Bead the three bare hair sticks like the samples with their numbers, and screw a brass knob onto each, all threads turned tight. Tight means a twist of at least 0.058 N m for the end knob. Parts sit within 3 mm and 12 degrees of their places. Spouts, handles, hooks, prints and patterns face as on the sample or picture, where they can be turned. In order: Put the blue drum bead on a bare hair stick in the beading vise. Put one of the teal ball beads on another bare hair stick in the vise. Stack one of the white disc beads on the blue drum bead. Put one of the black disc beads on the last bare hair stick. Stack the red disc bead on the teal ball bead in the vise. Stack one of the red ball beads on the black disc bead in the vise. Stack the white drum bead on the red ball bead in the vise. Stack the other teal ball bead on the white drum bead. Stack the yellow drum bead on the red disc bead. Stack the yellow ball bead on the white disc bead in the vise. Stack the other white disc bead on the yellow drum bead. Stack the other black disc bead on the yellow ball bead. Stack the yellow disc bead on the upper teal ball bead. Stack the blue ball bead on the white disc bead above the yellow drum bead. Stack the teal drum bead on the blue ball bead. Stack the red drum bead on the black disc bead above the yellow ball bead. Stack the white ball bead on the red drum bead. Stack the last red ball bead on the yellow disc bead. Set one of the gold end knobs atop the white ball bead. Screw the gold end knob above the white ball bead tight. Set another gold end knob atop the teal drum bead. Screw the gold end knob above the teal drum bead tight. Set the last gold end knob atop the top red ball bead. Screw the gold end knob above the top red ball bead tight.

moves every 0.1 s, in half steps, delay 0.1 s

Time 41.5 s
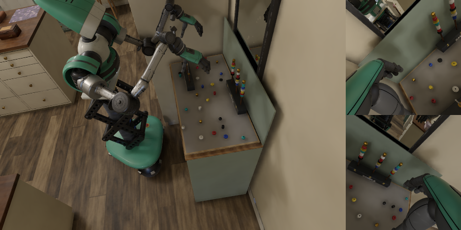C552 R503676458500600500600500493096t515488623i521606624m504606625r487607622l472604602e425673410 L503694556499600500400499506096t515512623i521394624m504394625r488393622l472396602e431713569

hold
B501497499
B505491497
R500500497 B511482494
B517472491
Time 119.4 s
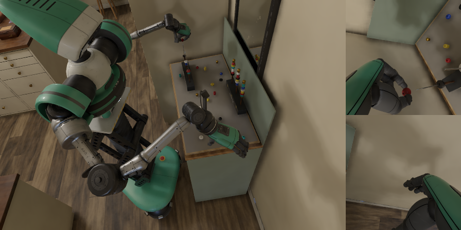C552 R524676352500600500597500476096t515488623i521606624m504606625r487607622l472604602e429654318 L488702561475586545405487471005t515467624i515438626m507456564r490457557l478458552e396678540

L500502500m500500503r500501502l501501502
L498510499503500500500r500501502
L500518497506500499500m500500502r500501502
L500520497504500498500
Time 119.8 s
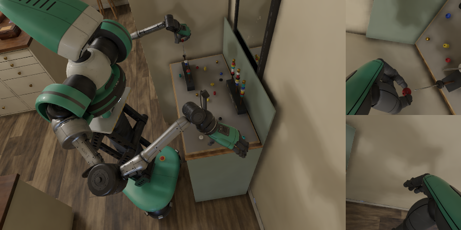C552 R524676352500600500597500476096t515488623i521606624m504606625r487607622l472604602e429654318 L488704560475585546405488471005t516467624i516438626m507456567r490458559l479459554e396678540

L500518500
L500516500
L500514500
L500510500
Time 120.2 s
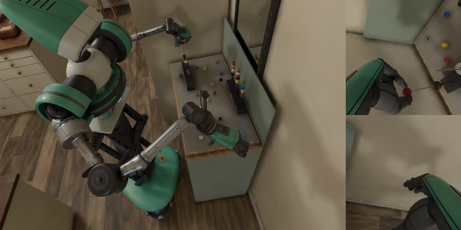C552 R524676352500600500597500476096t515488623i521606624m504606625r487607622l472604602e429654318 L488708560475585547405489471005t516467625i516438626m507456567r490459560l479460554e395679539

hold
hold
hold
L500526500
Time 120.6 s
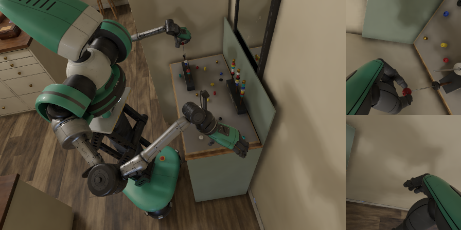C552 R524676352500600500597500476096t515488623i521606624m504606625r487607622l472604602e429654318 L488708560475585547405489471005t516467625i516438626m507456567r490459560l479460554e394679539

L500552500
L499556502e491504495
L500544500e493500497
L500526500
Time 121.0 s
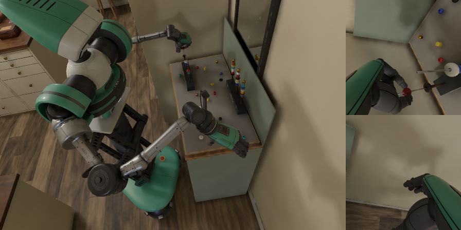C552 R524676352500600500597500476096t515488623i521606624m504606625r487607622l472604602e429654318 L488718560475585547405489471005t516467625i516438626m507456567r490459560l479460554e393680538

hold
hold
hold
L500500500500498500500t500496499i500504499l500500501
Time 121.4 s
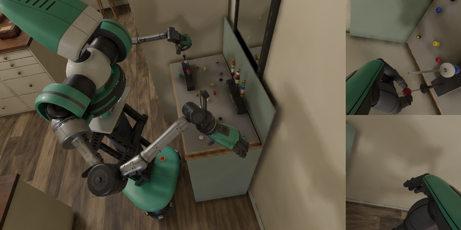C552 R524676352500600500597500476096t515488623i521606624m504606625r487607622l472604602e429654318 L488720560475585547405489471005t516467625i516438626m507456567r490459560l479460554e393680538

Lt500498500i500501500l500500501
L500500500500500500500t500501500i500499500l500500499
L500496500500502500500t500501500i500499500l500500499
L499478502t500502500i500498500
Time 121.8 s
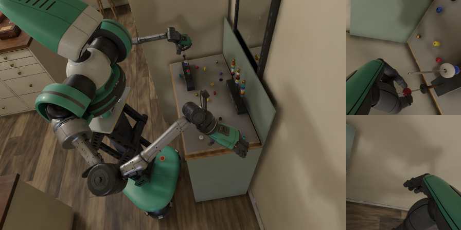C552 R524676352500600500597500476096t515488623i521606624m504606625r487607622l472604602e429654318 L488720560475585547405489470007t516468625i516437626m507456567r490459560l478460554e393680538

L499454502t500502500i500497500
L500430500t500505500i500494500m500500501r500500501l501500501
L500416500t500509499i500492499m500501503r500501503
L500422500t499507499m500502504r500502503l500500502
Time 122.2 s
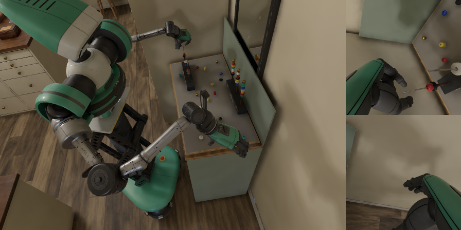C552 R524676352500600500597500476096t515488623i521606624m504606625r487607622l472604602e429654318 L488709560476585547405489471013t516472625i516433626m507456568r490459560l478460554e394679539

L501438498i499497499m500501504r500501503
L500466500m499500504r500500502l500500502
L500488500r500500502
Lr500500502l500500502e501494506
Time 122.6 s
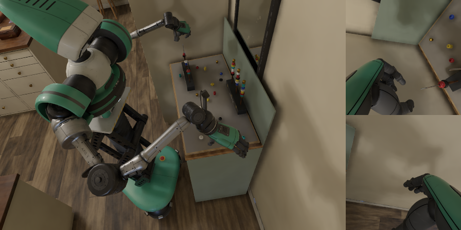C552 R524676352500600500597500476096t515488623i521606624m504606625r487607622l472604602e429654318 L488698560476585547405489471020t515478624i515428625m506457573r490460564l478460556e397678540

L500500500i500501500r500500502
hold
Ll501500501
Lt500504501i501495501m500500504
Lt500514502i502486502m499496521l501501501
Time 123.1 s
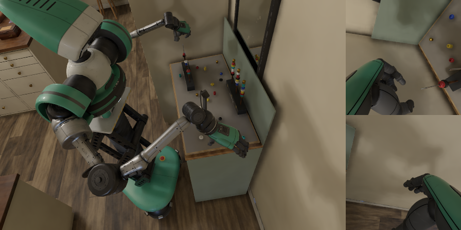C552 R524676352500600500597500476096t515488623i521606624m504606625r487607622l472604602e429654318 L488698560475585547405489471020t515478624i515428625m506457574r490460566l478460558e397677541

Lt500525501i505475501m499475543
Lt500529498i505473498m499451544
Lt500522497i505482497m501442528
Li504491498m501464509
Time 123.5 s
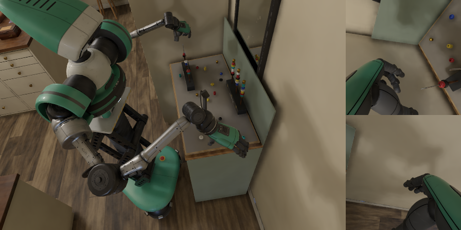C552 R524676352500600500597500476096t515488623i521606624m504606625r487607622l472604602e429654318 L488698560475585547405489471067t515501625i519403627m505435616r490460566l479461559e397677541

Lt500504499m501480501
hold
L501500496t500497501i501505501m500504500
L503500477497504500500t500492502i501510501m500511500
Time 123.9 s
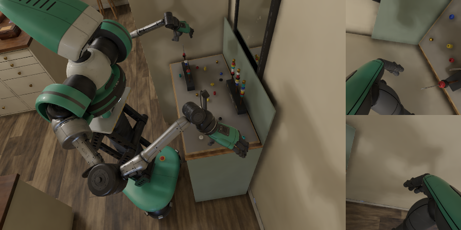C552 R524676352500600500597500476096t515488623i521606624m504606625r487607622l472604602e429654318 L488698560475585547405489471096t515512623i523395624m506395626r490460566l479461559e397677541

L508502452493510499500t500489501i500514501m500511500
L511508426488516498500t500488501i500511500m501512500
L514514409486520499500t500490500i500511500m501512500
L516520400484522500500t500490500i500511500m500512500e514502501
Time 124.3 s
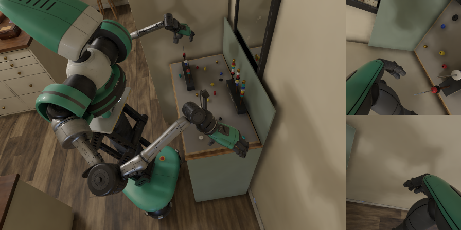C552 R524676352500600500597500476096t515488623i521606624m504606625r487607622l472604602e429654318 L490699551479587544403488478078t515501625i524409626m506407626r490460566l479461559e398678541

L516526397484522500500t500490500i500511500m500512500
L516532400484522500500t500490500i500511500m500511500
L517536403483522499500t500491500i500505500m500505500
L514542406483522499500t500491500i500504500m500504500
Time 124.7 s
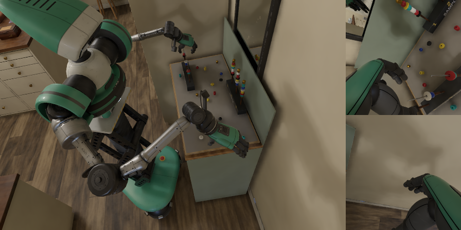C552 R524676352500600500597500476096t515488623i521606624m504606625r487607622l472604602e429654318 L494705529486592538401487495052t515489625i524422626m506423626r490460566l479461559e402679541

L514548406483522499500t500498499i500503499m500504499
L514554409483522499500i500502500m500502500
L515558414483524499500t500500499e517508495
L515562417483524499500t500493500i500503500m500502500r500500499
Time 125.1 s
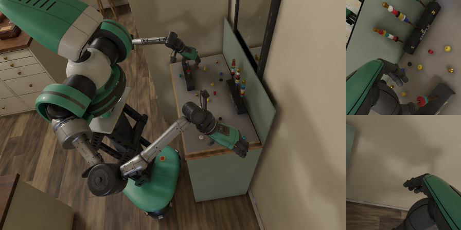C552 R524676352500600500597500476096t515488623i521606624m504606625r487607622l472604602e429654318 L498715509491595529402487512041t515483624i524427625m506428625r490460566l479461559e406681540

L514566419483522499500t500498501i500500499m500499500r500499500
L514568419483522499500t500498500i500501499m500501499
L514568419483522499500i500498500m500498500
L513570420484522497500m500499500
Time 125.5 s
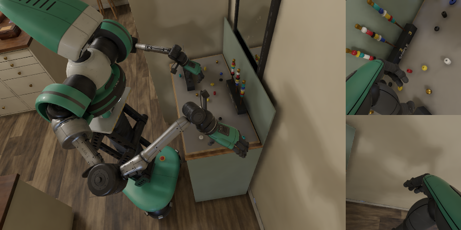C552 R524676352500600500597500476096t515488623i521606624m504606625r487607622l472604602e429654318 L501729491495598518405490530038t515480624i524428625m506428625r490460566l479461559e411684537

L514570422483522496500
L513572426481522498500
L513572433483520499500
L509562451488516498500
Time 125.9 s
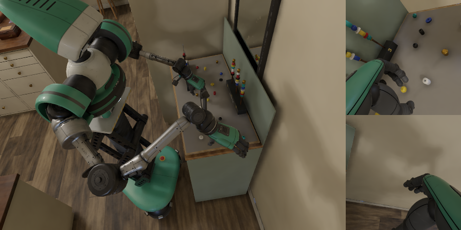C552 R524676352500600500597500476096t515488623i521606624m504606625r487607622l472604602e429654318 L504744473498600507411495546038t515480624i524427625m506427625r490459566l479461559e415691531

L507546469491512498500
L503526487
hold
hold
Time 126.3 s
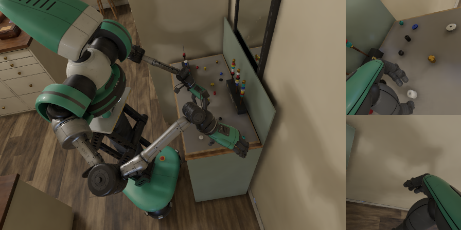C552 R525676352500600500597500476096t515488623i521606624m504606625r487607622l472604602e429654318 L505754466499600501416499554038t515480624i524427625m506427625r490459566l479461559e418694527

hold
L500510500t500498500i500502500m500502500
L500522500t500496500i500504500m500505500
L500526500i500504500
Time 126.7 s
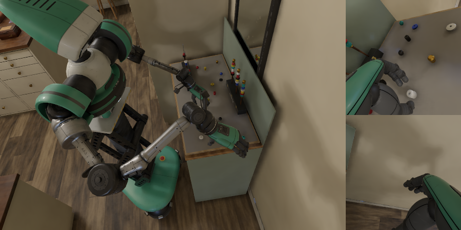C552 R524676352500600500597500476096t515488623i521606624m504606625r487607622l472604602e429654318 L505755466499600501416499554038t515480624i524427625m506427625r490459566l479461559e417694526

L500522500498502499500t500496500i500504500m500505500
L500514500i500504500m500505500
L499508502500500500500t500497500i500504500m500505500
Lt500497500i500504500m500505500
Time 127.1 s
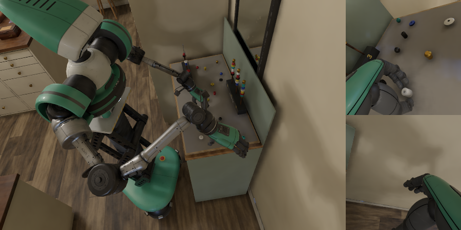C552 R524676352500600500597500476096t515488623i521606624m504606625r487607622l472604602e429654318 L505760466500600500416500555027t515475624i524432625m506433625r490459566l479461559e417695525

L500500500500502500500t500497500i500504500m500505500
L500500500500500500500t500497500i500504500m500505500
Lt500497500i500504500m500505500
Lt500496500i500504500m500505500
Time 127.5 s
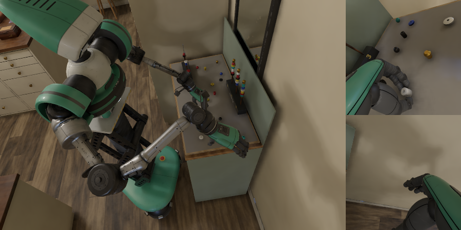C552 R524676352500600500597500476096t515488623i521606624m504606625r487607622l472604602e429654318 L505760466500600500416500555018t515472624i524437625m506440625r490459566l479461559e417695525

L500496500i500504500m500505500
L500480500t500496500i500505500m500505500
L500462503t499501500i500505500m500500499
L506436512500496500500i500505500m500499499
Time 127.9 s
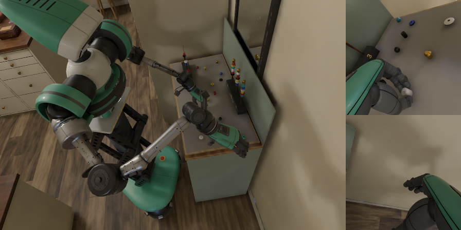C552 R524676352500600500597500476096t515488623i521606624m504606625r487607622l472604602e429654318 L505759466499600500416499555011t516469624i524442625m507444626r490459566l479461559e417695526

L511418524500494500500t500497500i500501500m500503499
L517410539500492500500t501490498i499501499m499506499r500500499
L523412552499490502500t502485496i499503498m499508498r500500497l500500497
L526412557499490502500t502483495i498506497m499508496
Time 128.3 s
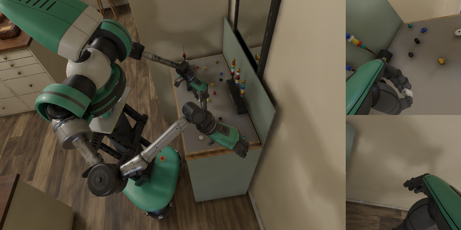C552 R524676352500600500597500476096t515488623i521606624m504606625r487607622l472604602e429654318 L507743471500600500414500551010t515469625i524444626m507445626r490459566l479461559e418690531

L528414558502490501500t501485495i499507497r500500497l501500497e511468527
L525416561502490501500t501486496i498509497m500507496r500500497l501499498
L523418564500490500500m500507497l501499498
L518422571500490500500r500500497l500500498
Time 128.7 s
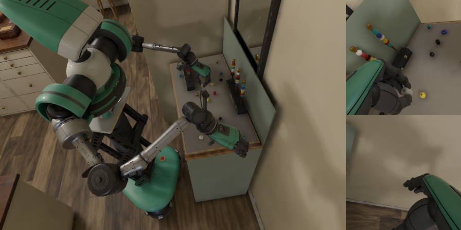C552 R525676352500600500597500476096t515488623i521606624m504606625r487607622l472604602e429654318 L513725483499600500410499544007t515467624i524444625m506447625r490460562l479460556e420683538

L510426577500490500500i498508497l500500498
L502436584502490501500r500499497l500500498
L493444589502490501500
L483454594502490501500r500499498l500499498
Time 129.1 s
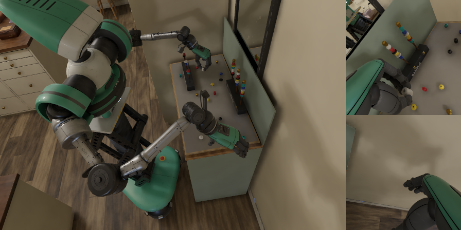C552 R524676352500600500597500476096t515488623i521606624m504606625r487607622l472604602e429654318 L515709500500600500407500537007t515467624i524444625m506447625r490459559l479460553e418677542

L473464597500490500500
L465476598500490500500r500499498
L459486598502490501500
L455494597502490501500
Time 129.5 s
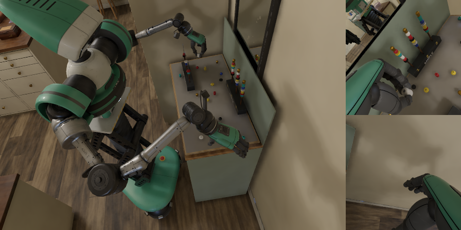C552 R524676352500600500597500476096t515488623i521606624m504606625r487607622l472604602e429654318 L510701520500600499405500530007t515467624i524444625m506447625r490458557l478459551e409678542

L452498598502490501500
L449502595500490503500
L449504595500490503500
L450506594502490501500
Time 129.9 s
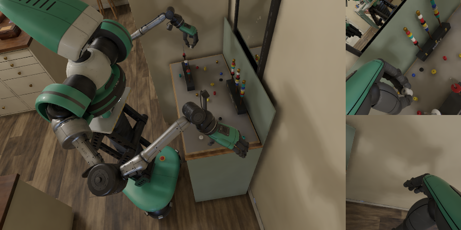C552 R524676352500600500597500476096t515488623i521606624m504606625r487607622l472604602e429654318 L499699540499600499403500523007t515467624i524444625m506447625r490458556l478459551e400681539

L453508588502490501500
L462512570500492500500
L475514547500494500500
L488510524
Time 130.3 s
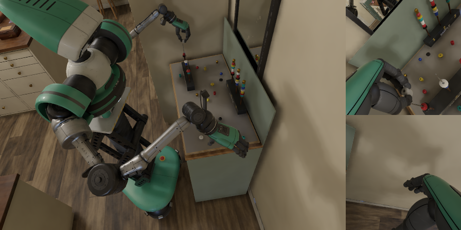C552 R524676352500600500597500476096t515488623i521606624m504606625r487607622l472604602e429654318 L489701558500600499401500517007t515467624i524444625m506447625r490458556l478459551e395682536

hold
L500500500502500501500
hold
hold
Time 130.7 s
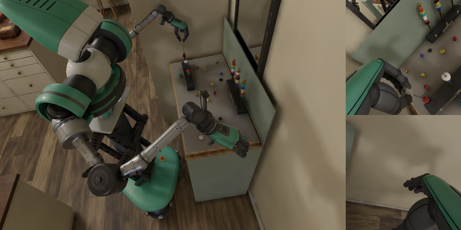C552 R524676352500600500597500476096t515488623i521606624m504606625r487607622l472604602e429654318 L488702561499600499401499515007t515467624i524444625m506447625r490458556l478459551e394683536

L500506500502500494500
L500514503502500488500
L502518501500500490500
L500516500
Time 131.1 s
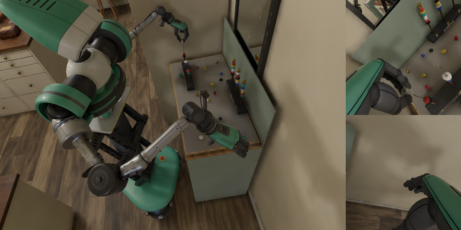C552 R524676352500600500597500476096t515488623i521606624m504606625r487607622l472604602e429654318 L488704562503600500401503516007t515467624i524444625m506447625r490458556l478459551e393684534

L500516500
L500516500
hold
hold
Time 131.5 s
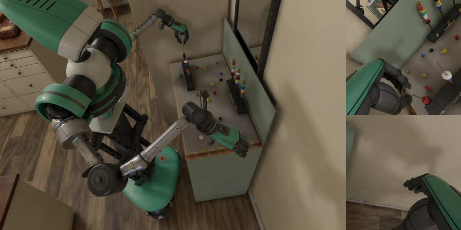C552 R524676352500600500597500476096t515488623i521606624m504606625r487607622l472604602e429654318 L488708562505600500401505516007t515467624i524444625m506447625r490458556l478459551e392686533

hold
L500520500
L500540500
L500556500
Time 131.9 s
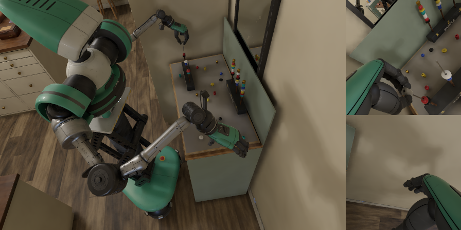C552 R524676352500600500597500476096t515488623i521606624m504606625r487607622l472604602e429654318 L488709562505600500401505516007t515467624i524444625m506447625r490458556l478459551e392686532

L500560500
L500554500
L500540500
L500522500
